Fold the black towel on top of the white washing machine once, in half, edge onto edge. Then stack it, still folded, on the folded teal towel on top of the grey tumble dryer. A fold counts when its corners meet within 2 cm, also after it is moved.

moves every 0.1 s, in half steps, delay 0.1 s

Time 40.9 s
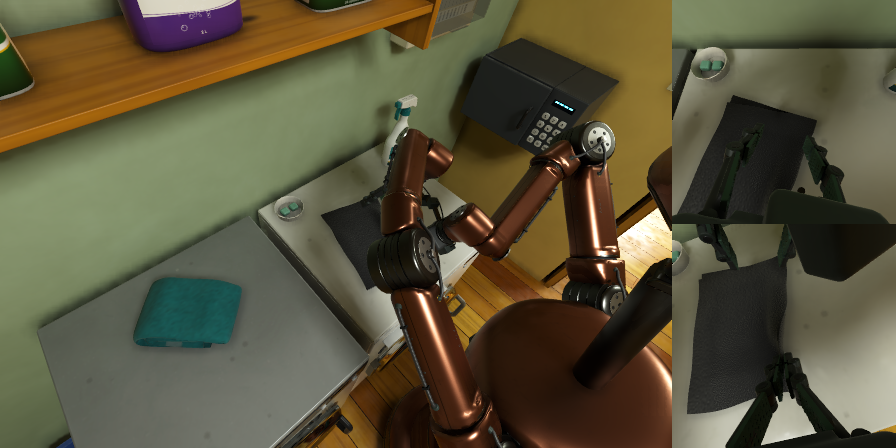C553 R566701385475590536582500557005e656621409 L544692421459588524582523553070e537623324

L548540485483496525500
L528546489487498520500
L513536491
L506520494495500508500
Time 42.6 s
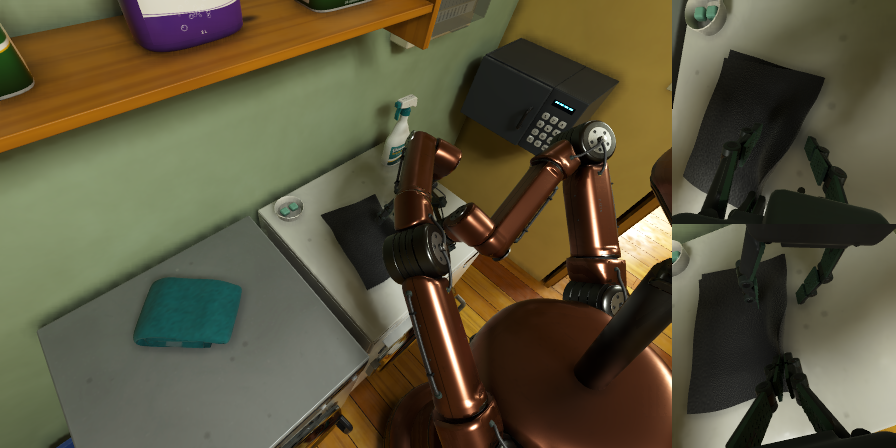C553 R566701385475590536582500557005e656621409 L554701411468595497579528555073e544631332

L503510472484492472478
L500506481491496482500
L502504489495498489471
hold
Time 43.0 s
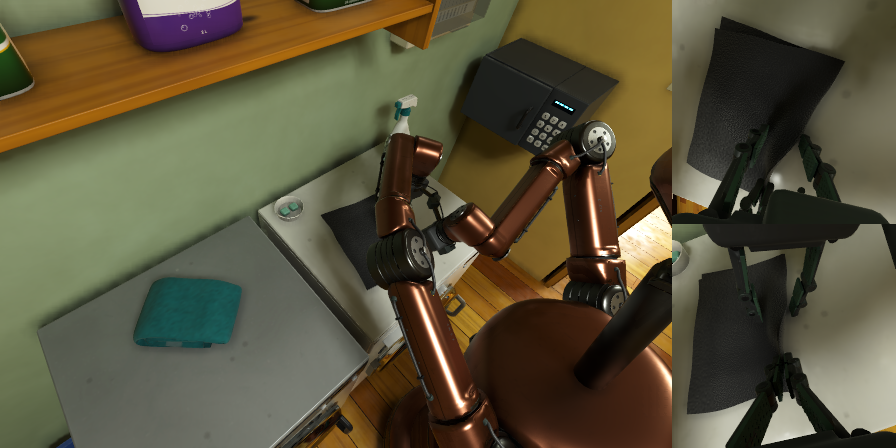C553 R566701385475590536582500557005e656621409 L554703406485598487580520556051e538635332

L499500496501500497500
hold
L499500498502500499500
hold
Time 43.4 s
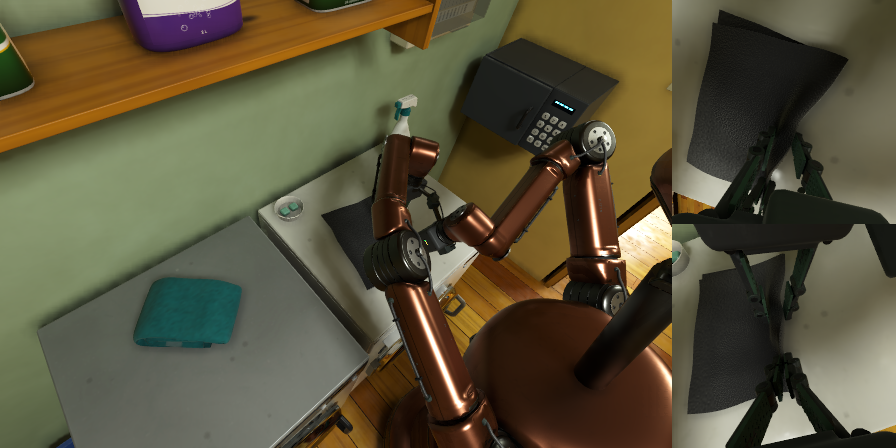C553 R566701385475590536582500557005e656621409 L554703405487598487581518556030e537636331

hold
hold
L506500494493498500500
L510498486484496498500
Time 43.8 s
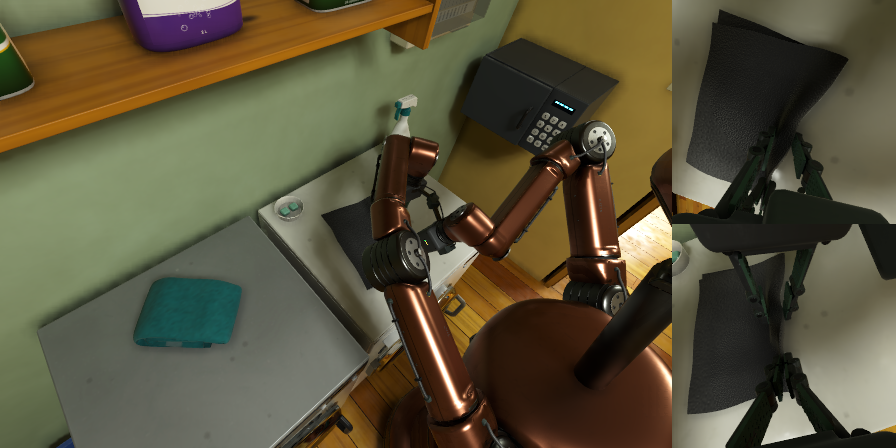C553 R566701385475590536582500557005e656621409 L554703405487598487581518557030e536636331

L516496480476496496500
L519494478473494496496
L519496478475496498500
L518496481478496500490
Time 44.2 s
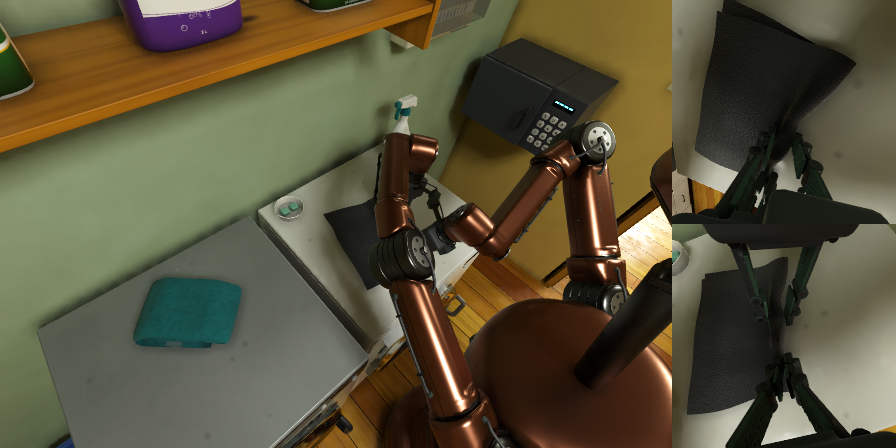C553 R566701385475590536582500557005e656621409 L556703403489596476579523556029e540638334

L515498483484498501500
L513500487489498502490
L513502487492498503490
L511502488
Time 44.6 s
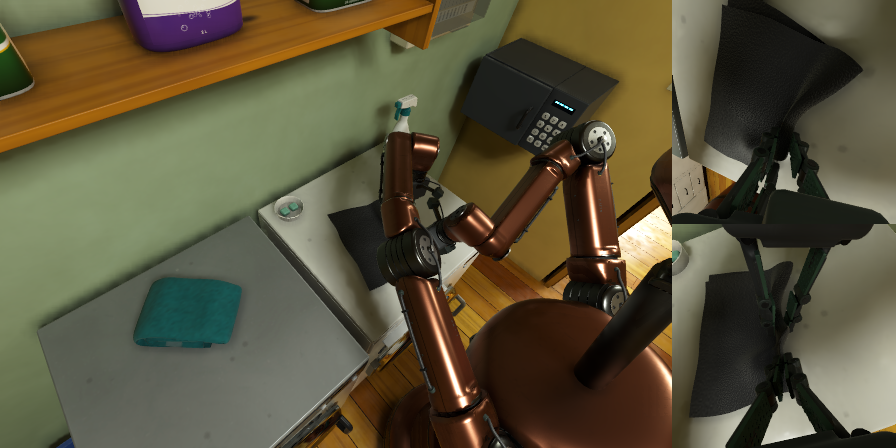C553 R567701385475590536582500557005e656621409 L559702400489594468579528555020e545642337

L511500491
hold
hold
L505500497499500498504
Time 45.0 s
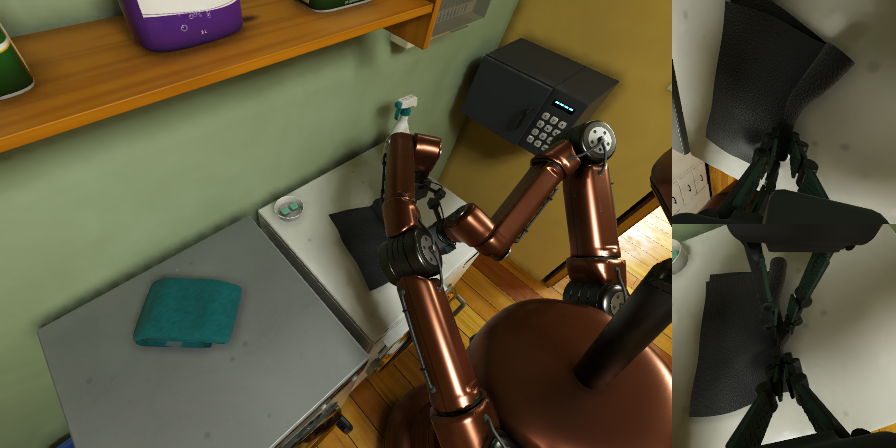C553 R567701385476590536582500557005e656621409 L560703399489593466578529555019e546642337

hold
R497500502
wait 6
L501500509507500500500
L498502518516502502500
L491502527523504502500
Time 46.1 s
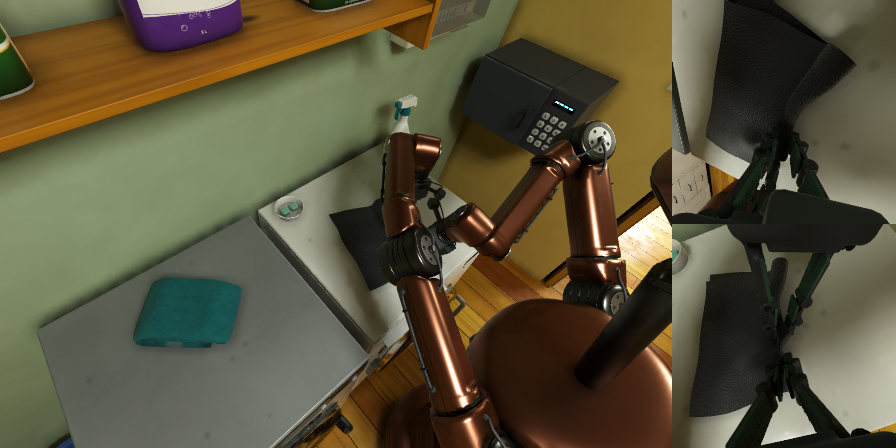C553 R567701385476590536582500557005e656621409 L560703399489593466578529555019e546642337

L488502532527506501500
L483502533529506500500
L481500529527504501510e466468474
L483498521522502500500
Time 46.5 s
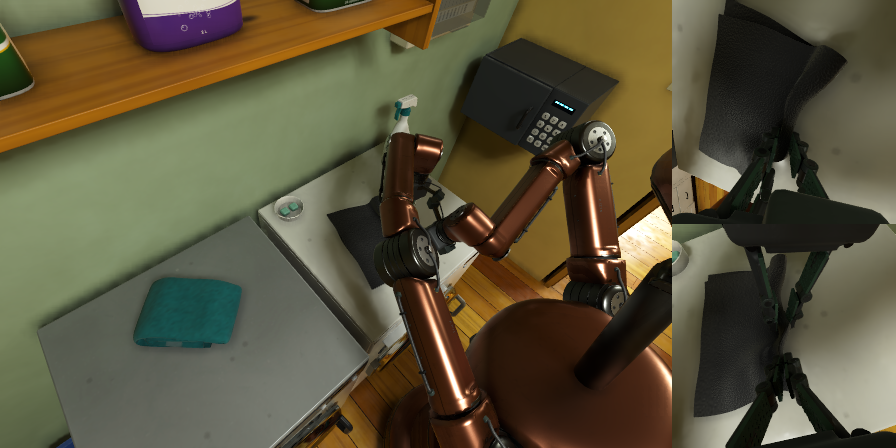C553 R566701385475590536582500557005e656621409 L558703404487597478580523556019e542639335

L486494512513502501525
L491490504
R500500500500500500511 L493484500502500499520
R500498500 L491474501504500499500
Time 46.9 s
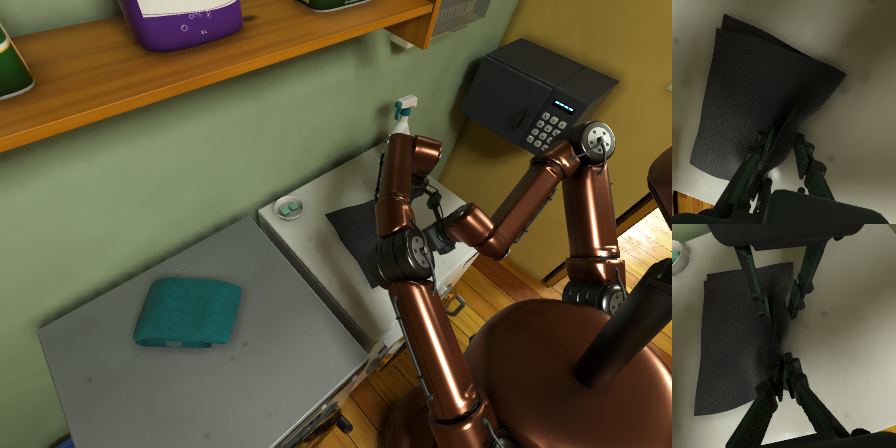C553 R566701385475590536582500557005e656621409 L556703406487598487580519557041e539635332

R500496500500500500526 L486462504510500501510
R500494500 L476442506516502502500
R501490497500500500525 L462430508523504502504
R501484497 L436436508530506502500
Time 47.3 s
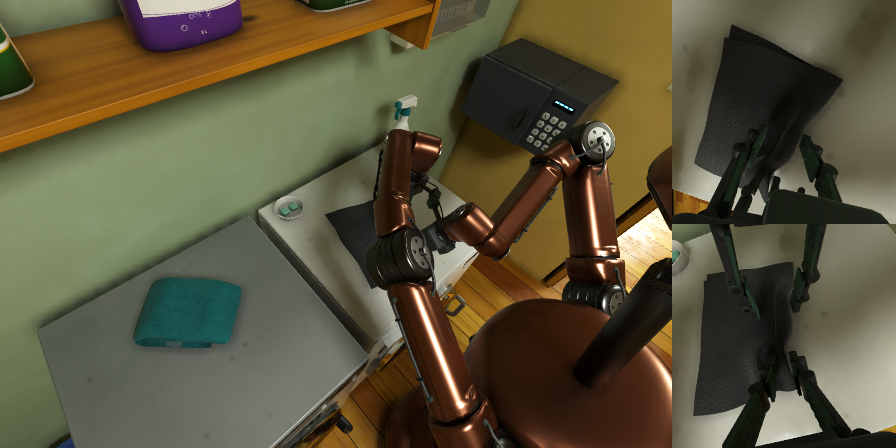C553 R566701385475590536582500557025e656621409 L554698407487599490580517557059e537633330

R501474497500500500513 L412456505535508503500
R501452497 L391478502537508502500
R496432493500500500506 L382494498539510501500
R477426479506502501500e484458468 L376502497539510501500e397494405
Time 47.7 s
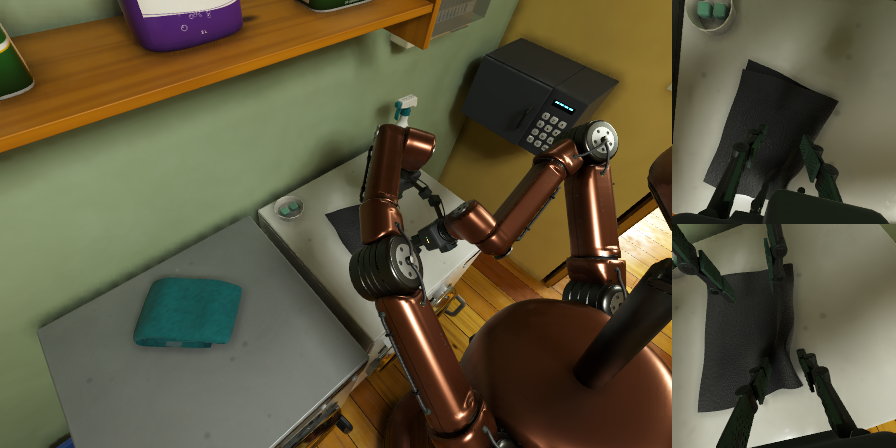C553 R567698385475590536582500557047e657620408 L543690408485599507582508556060e527626320

R456436462511504502504 L375506496537510502500e402502402
R429464443518506502500 L375508496536510500500e411510408
R412490431522508505500 L380508495534508501500
R404510427524508504500 L400508496529508500500
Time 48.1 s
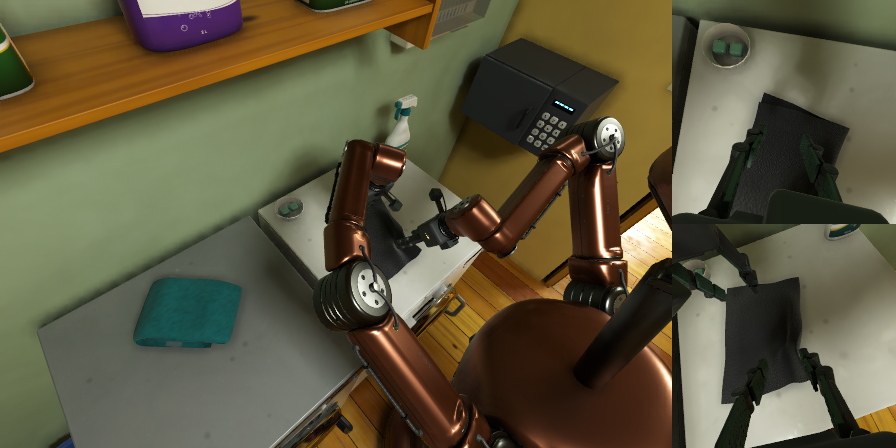C553 R561687381475588540583498556054e652613403 L524690408486595528585498553060e512626305

R399518423525508505505 L421506497523506502500
R400518424523508506500 L453502497514504500500
R407518427523506506500e365496404
R421516437519506507500e391500414
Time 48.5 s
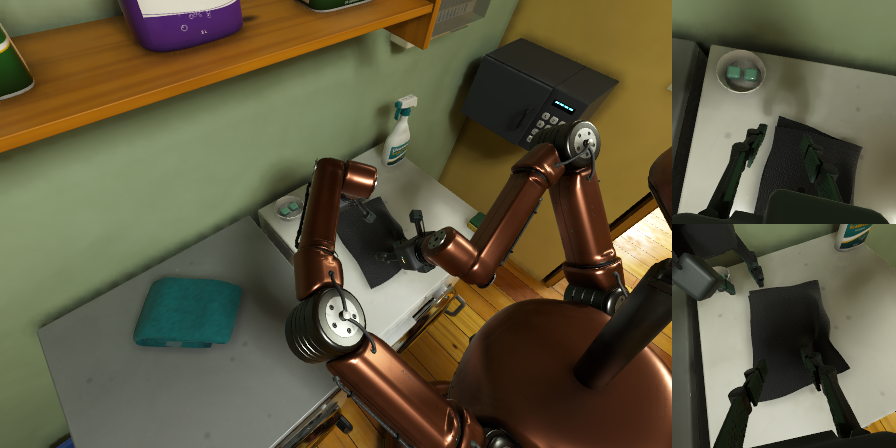C553 R546689370476582552585493551059e628610391 L510692408487590541587491549060e502629295

R439512451515504505500e420500428
R461508470509502503500
R480504484
hold
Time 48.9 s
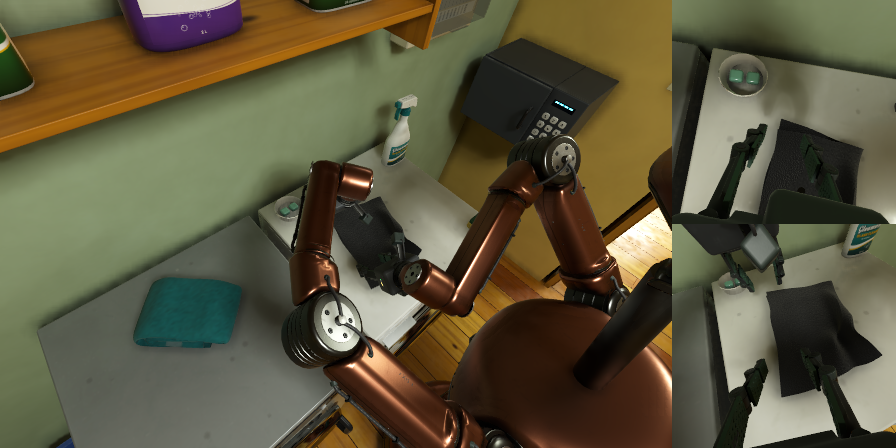C553 R535691361476576560587490548059e613610379 L509692408487590542587490548060e502629294

hold
hold
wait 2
L511502510498502501507
L521506522499504503523
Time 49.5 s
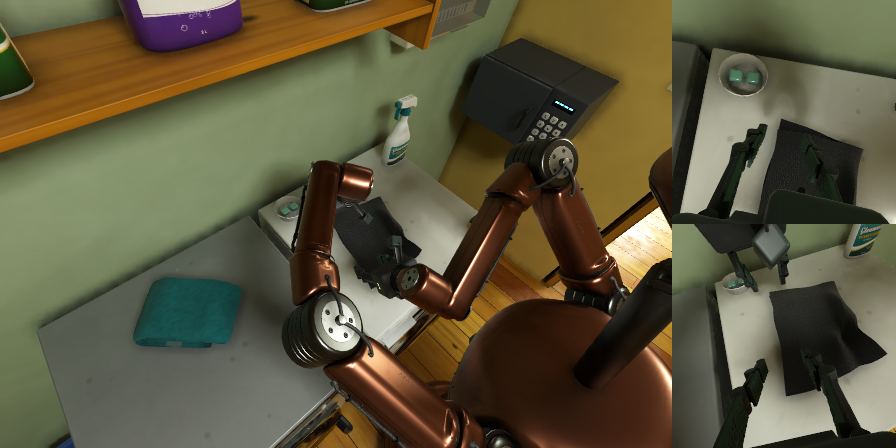C553 R534692361475576560587490548059e612610378 L509692408487590542587490548060e502629294

L541514540498506504500
L555520555496508505534
L567526566494512506500
L570528571493512507526
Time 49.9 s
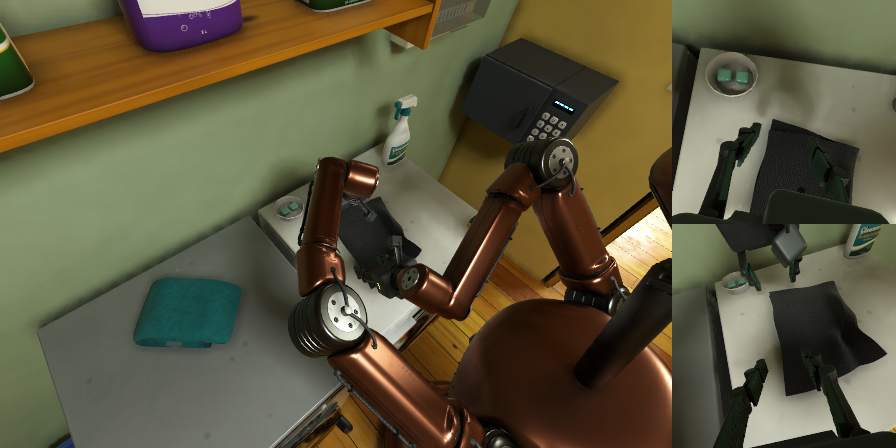C553 R534692361476576560587490548059e612610378 L513693412487590541588492546084e504630300

L563532567494512506500
L550536558496510505500
L528542546
L513546535
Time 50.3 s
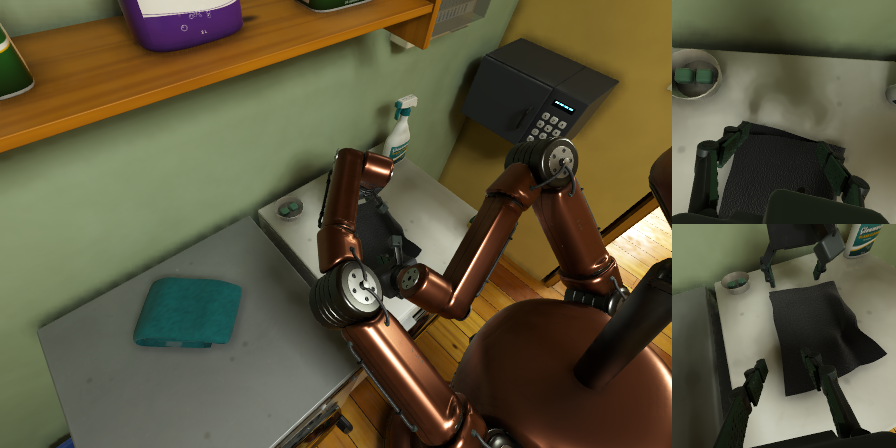C553 R534692361475576560587490548059e612610378 L523698423486591539591496541110e512634312

L503536522
hold
hold
hold
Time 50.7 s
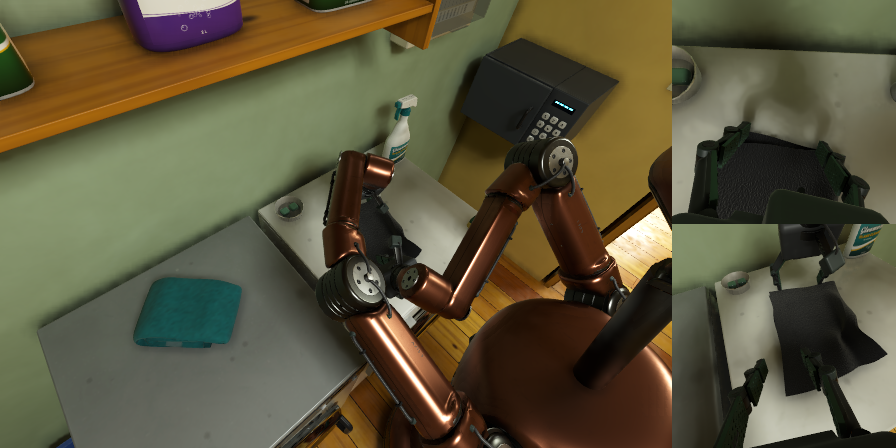C553 R534692361475576560587490548059e612610378 L525704427486591539592497539110e515638317

hold
hold
L500504500
L498510501500498500500
L498514501
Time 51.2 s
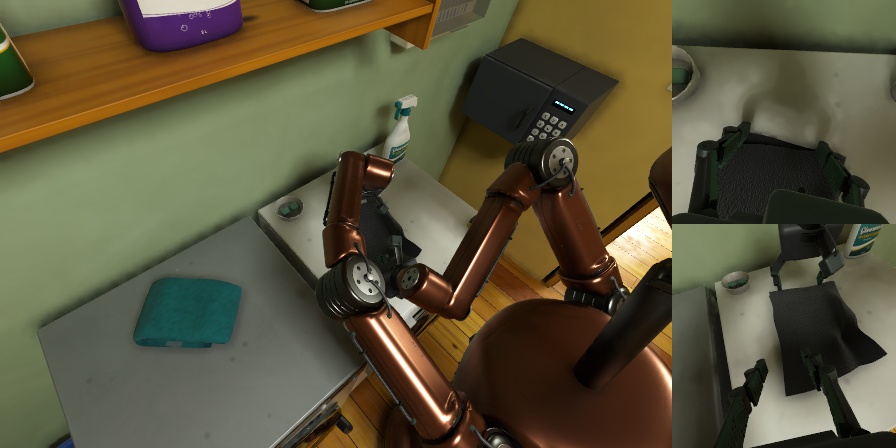C553 R534692361475576560587490548059e612610378 L525704427486591539592497539110e514638317

L499512503
L499510503
hold
L499508503498500501503
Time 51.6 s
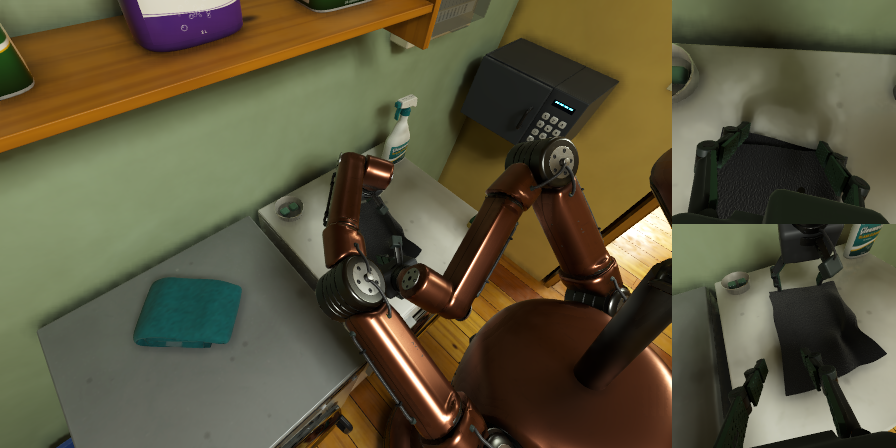C553 R534692361475576560587490548060e612610378 L525706427486591539592497540110e515639317

L501506502498498501500
L501508504500496500504
L502506503500494500500
L502506506500494500500
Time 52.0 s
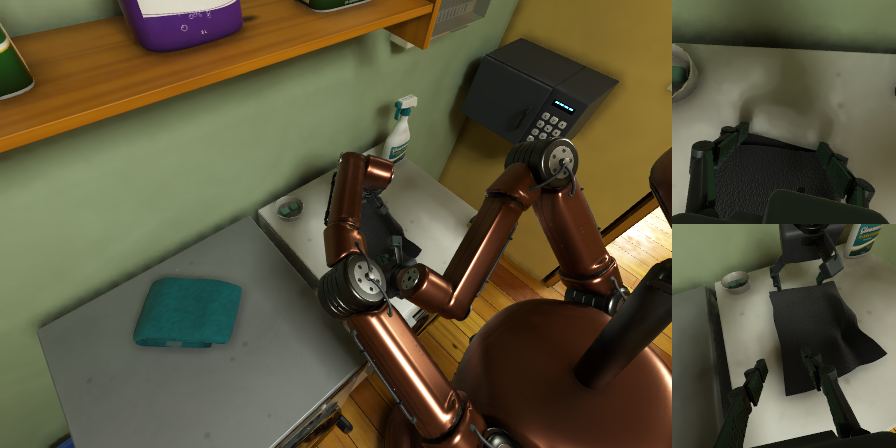C553 R534692361475576560587490548059e612610378 L525706428485591538591497541115e515639318

L503506505500494500500
L503506505500494500505
L503506505500494500500
L503504505
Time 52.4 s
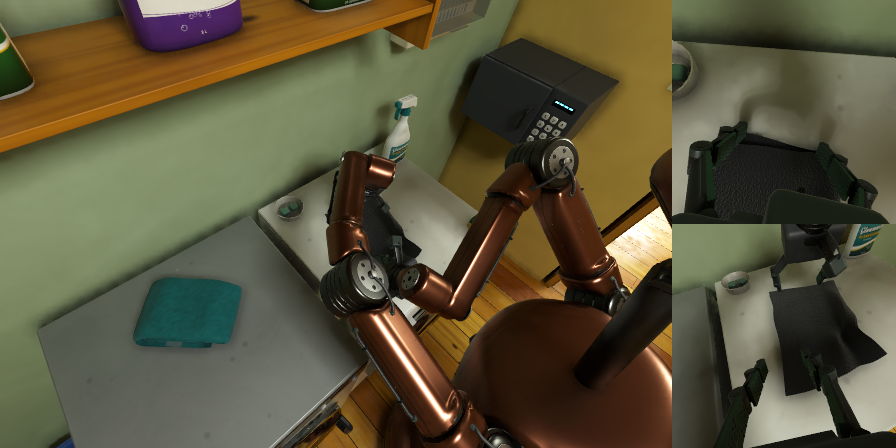C553 R534692361475576560587490548059e612610378 L525706429484591538590498544120e516639319

L502502503500496500497
hold
hold
L500504500
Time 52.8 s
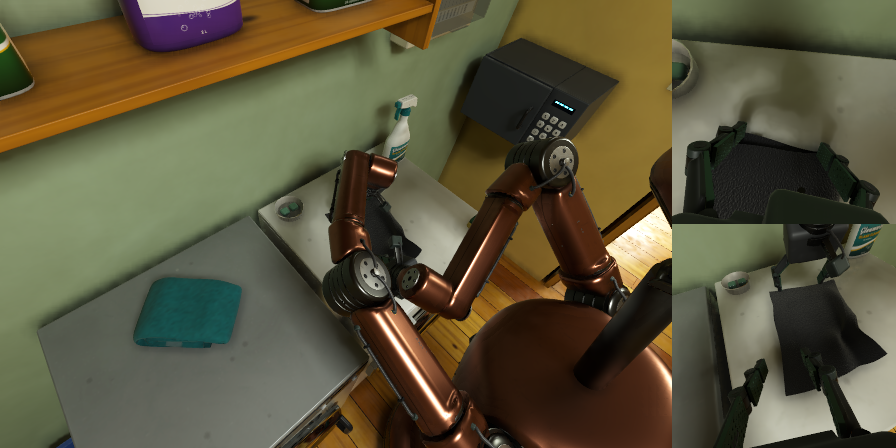C553 R534692361475576560587490548059e612610378 L525706429483591537589498545119e517639320

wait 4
L501506502
L499506503499500498500
L499508506
L500508507
L503508508499498498504
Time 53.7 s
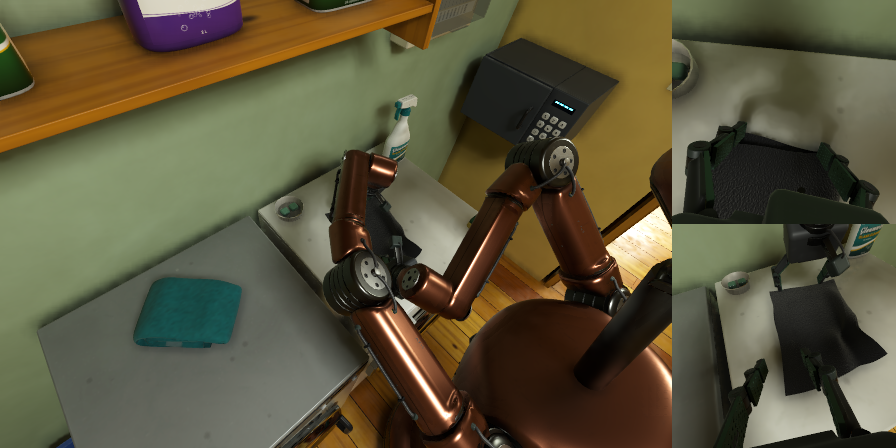C553 R534692361475576560587490548060e612610378 L525706429483591537589498546120e518639320

L504508507501496497500
L504508507502496499504
L504506507502496499500
L503506505500496500503
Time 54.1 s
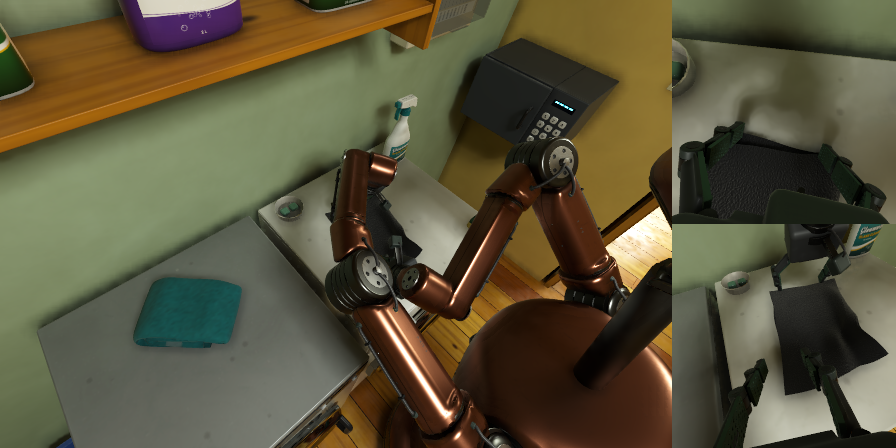C553 R534692361475576560587490548059e612610378 L525707431483592537588498547127e519640321

hold
hold
hold
hold
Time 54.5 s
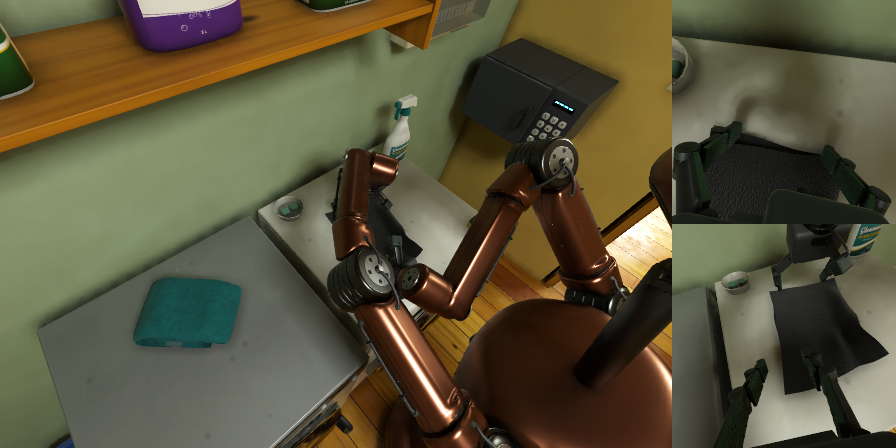C553 R534692361475576560587490548059e612610378 L526708431482592536588498548131e520640322

R503502501498502501500 L500488500e495504496
R503504501499502503500 L499474498e492506495
R506508501498504504500 L493466490
R508512502497506507500 L488464482501498502490
R511514502495508510500 L481470467501498502492
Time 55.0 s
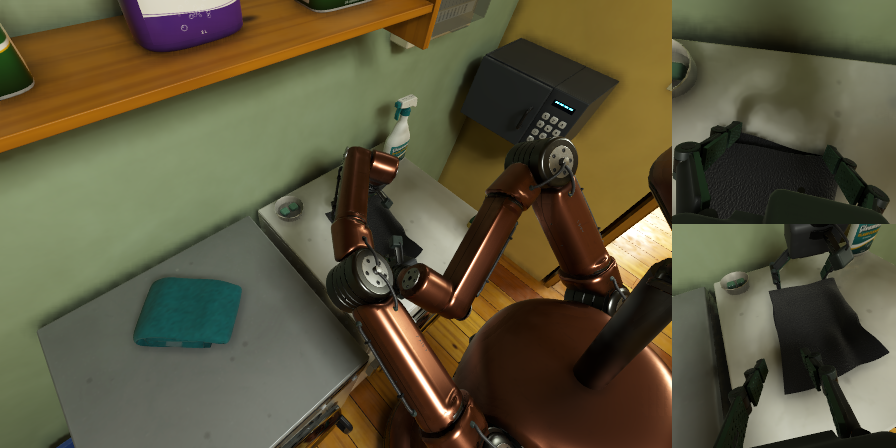C553 R535692361475576560588491547059e612610378 L526705431482592536588498548131e519641322

R512518504493510512500 L474476457501498504478
R512520504493512512500 L469482449501496504500
R511522502493512512500 L467484445501496504469
R510520501495510510500 L466484444501496504500
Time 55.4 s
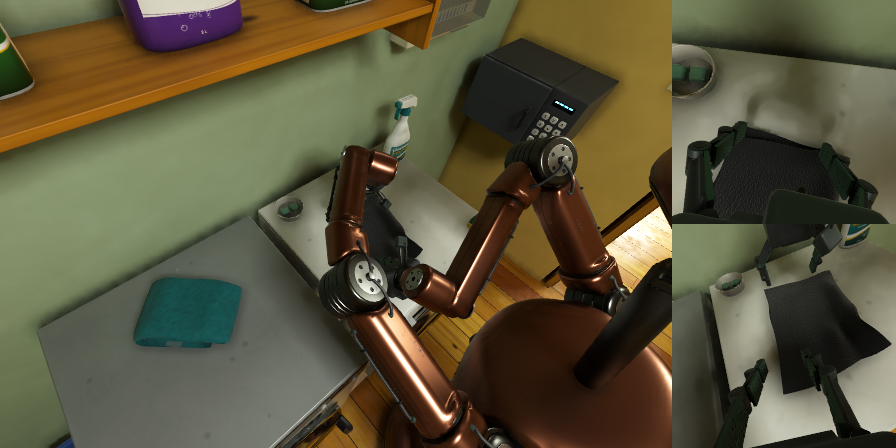C553 R536695361474576559590497543059e613611380 L522701426480591537587499549116e515637317

R508518502497508509500 L466484444501498504467
R507520503 L470486448499498503500
R506522501 L472492454499498503471
R503524501 L479504464499498503500
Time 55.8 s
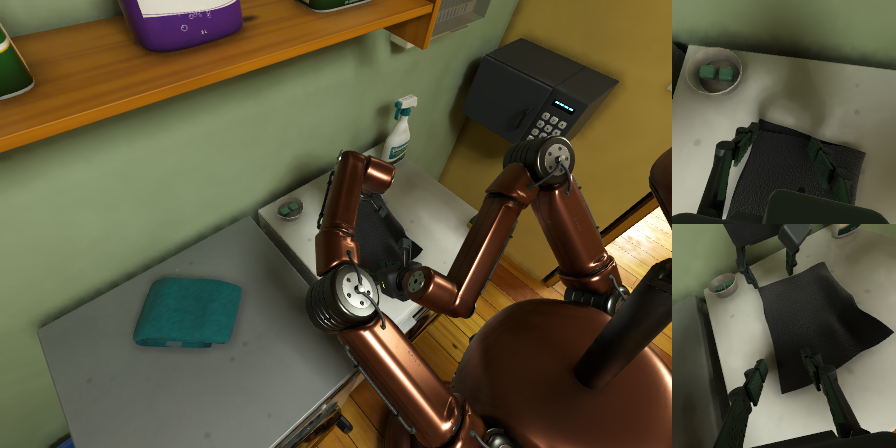C553 R538698362473576559592503539059e613612382 L517699417478590537586501551081e509634309

R503526501 L484516472499498503486
R502524499499500498500 L491526482
R502520499 L496534491
R500512500 L498528497
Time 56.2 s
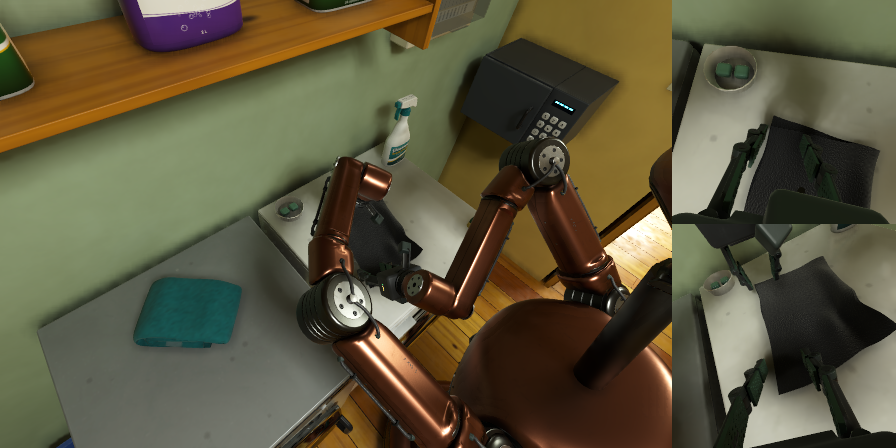C553 R538702362473576559592503538059e612614383 L514700412476590537586502552058e506633304

R500508500 L499516498499500498500
hold
R500504500500500500500
hold
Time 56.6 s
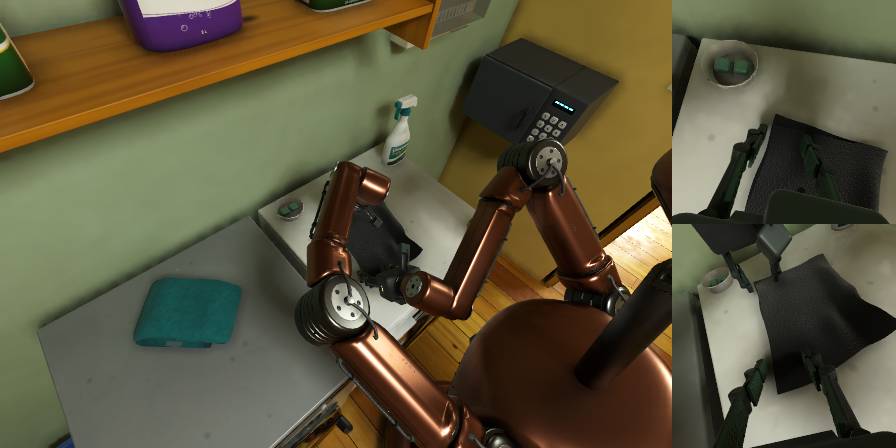C553 R538703362473576559592503539060e611615383 L514703412476590537586501552058e505634304

hold
hold
R502492499
R502482496
R505478485501494497500
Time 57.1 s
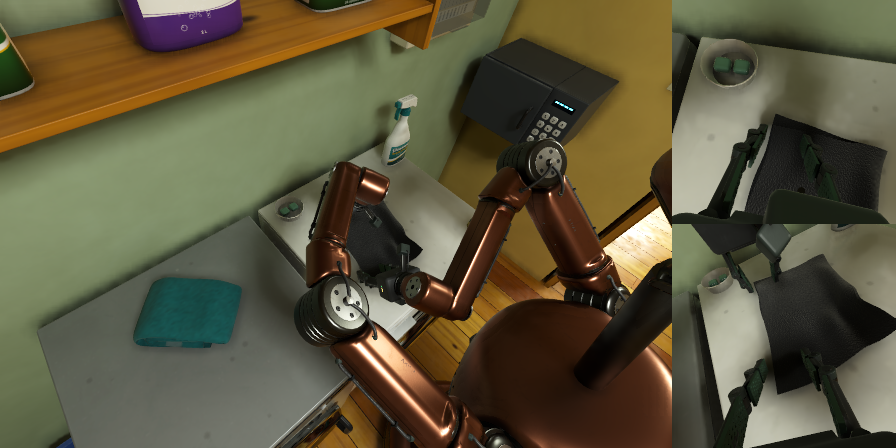C553 R538703362474576559592502538060e611615382 L513703412477590537586501552058e505634304

R509482473503488493500e503482483 L502504499
R512494463505484490500
R512508463505484490500
R510520475
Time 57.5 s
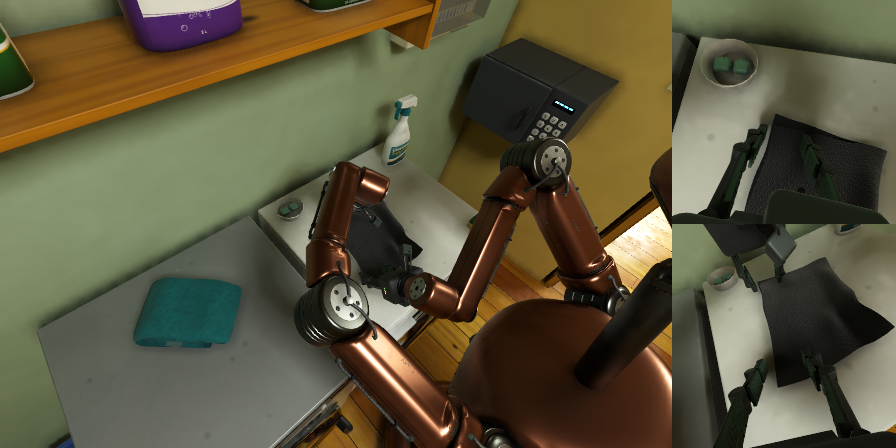C553 R539700359473576559590500543059e612613381 L514703412477590537586501552058e505634304

R506526487
R507522496 L503504501
R507512500500498500491 L507504503498500504492
R511504502 L510502505
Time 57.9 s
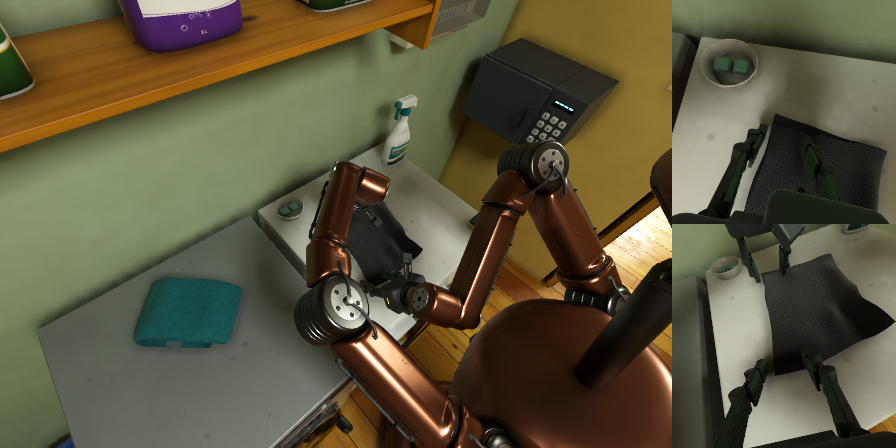C553 R540703356472576558588496547059e609613379 L514703412477590537586501552058e505634304

R512500504499500498484 L513502506498500504486
R512500504 L510504505
R510500505499500498490 L510504505497500502490
R510500505500500500500 L510502505
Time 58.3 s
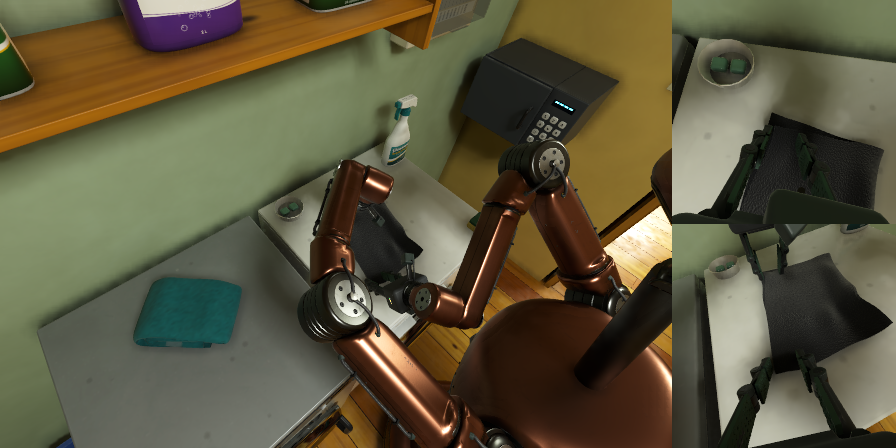C553 R542704356472576558588496547043e610613380 L515703413476590537586502552043e507634306

R513500506500500500490 L513502506497500502490
R512500507 L512502507497500502490
R512500504498500501490 L512504507498500504490
R510502505498500501490 L512504507499500503490
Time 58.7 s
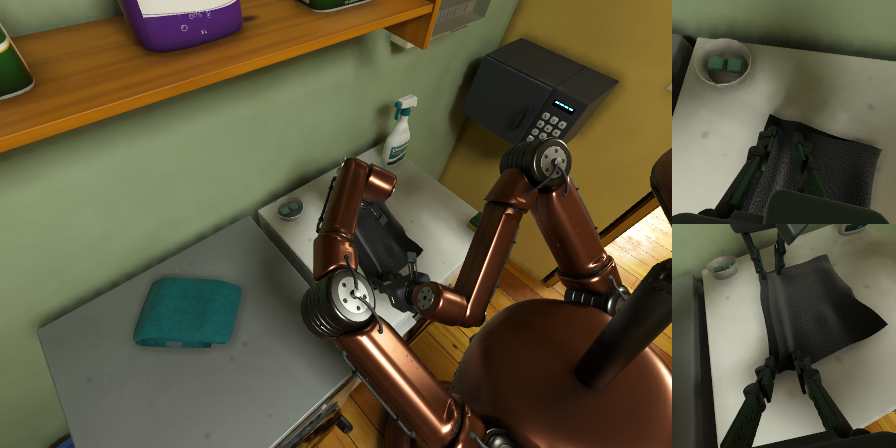C553 R543703357472576559588495547029e612613381 L517703414475590536585503552027e508634307

R510502505498500501490 L512504507499500503490
R512502507500502500490 L510502505
R510500505 L510502505498500501497
R509500503
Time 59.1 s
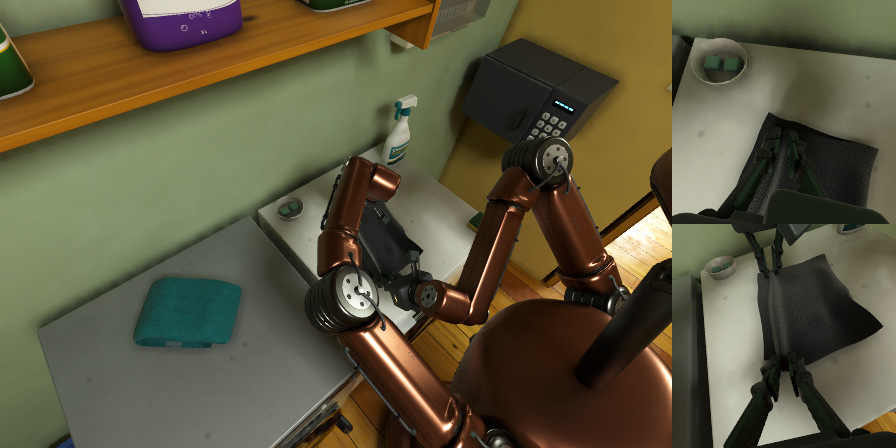C553 R545704358472576558588496547012e613613382 L518703415474590535585505552014e510633309

R506498501500500500500
hold
R501500502500500500495 L503502501500502500493
R500500500500500500495 L503502501500502500493
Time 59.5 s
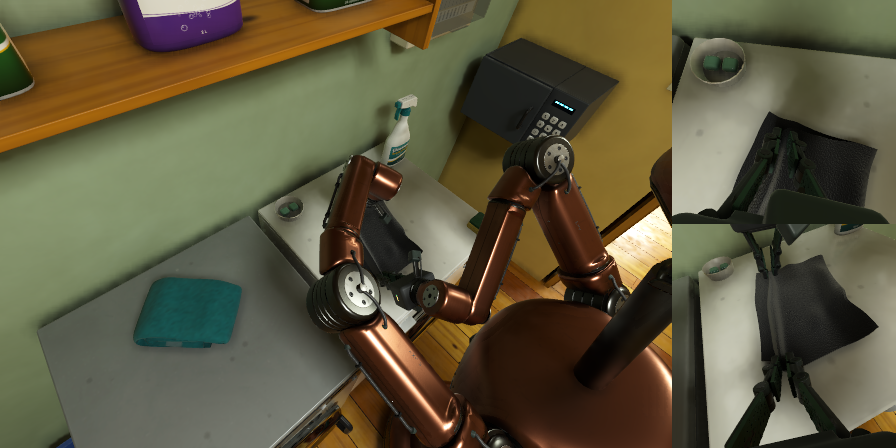C553 R546703358472576558588496547010e613612382 L519703415473590535585505552013e510633310

L503502501500502500494
hold
hold
hold
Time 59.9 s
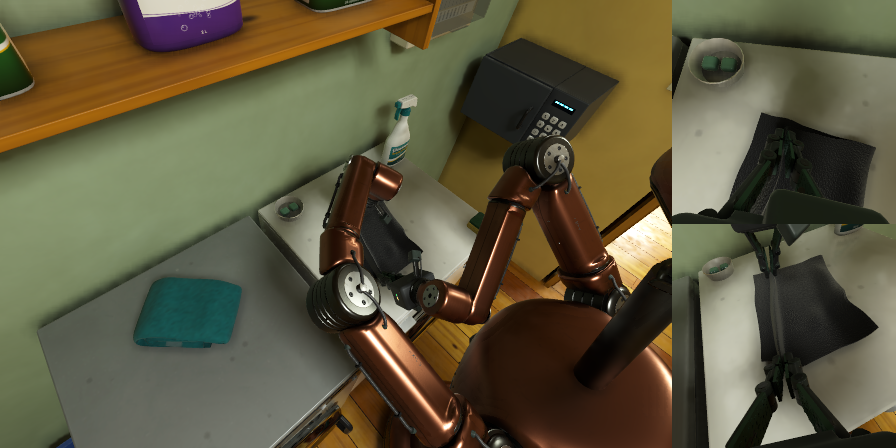C553 R546703358472576559588496547005e613612382 L520703415474590535586505551006e510633310

R500500500500500500490 L500502500500500500490
hold
hold
hold
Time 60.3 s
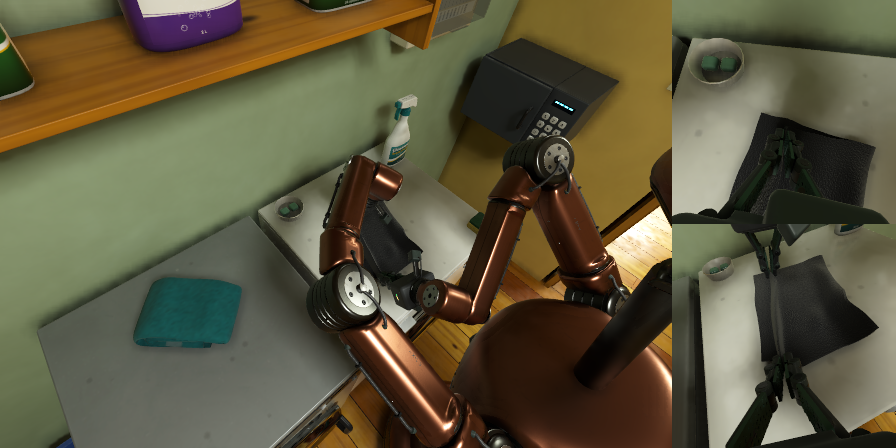C553 R546703358472576559588496547005e613612382 L520703415474590535586505551005e510633310

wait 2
R501484502 L499488503
R502470506 L501474504
R500456512e531478504 L499460510
R499456520e533480507 L498456516e517484508
R495470525e525488510 L490470521
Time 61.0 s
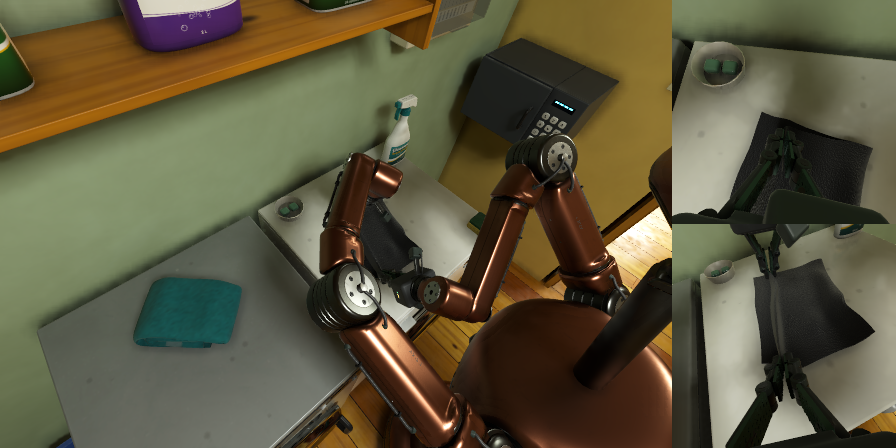C553 R546700359472576558588496547005e616611383 L519700416474590535586505551005e511633310

R491492530 L483490521
R489514524 L482514516
R493528514 L487528509
R494526506
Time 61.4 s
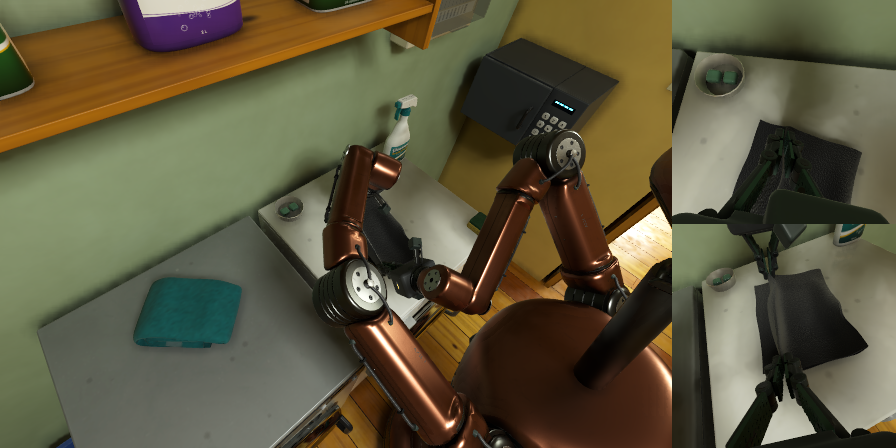C553 R545697363472576558588496547005e619610385 L518697419474590535586505551005e513632312

L500514500
hold
L502502499
hold
